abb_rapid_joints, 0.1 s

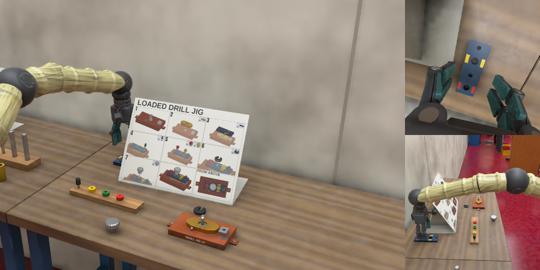R joints 113 -3 -35 49 30 -72 -7, 987 -411 70, -3 -6 -100, 29 95 -7, 74. Torso joints 550. Base. Camera -684 -874 875, 91 9 -41, 11 -99 2
MoveAbsJ [113.5,-2.7,-34.9,49.2,30.2,-72.2,-6.5], vmax, fine, tool0;
g_MoveTo 73.9;
Set_torso [550.2];
Set_base [0.0,0.0,0.0];

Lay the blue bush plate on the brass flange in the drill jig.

MoveAbsJ [113.4,-2.7,-34.7,49.5,30.3,-71.4,-6.8], vmax, fine, tool0;
Set_base [0.2,0.0,0.0];
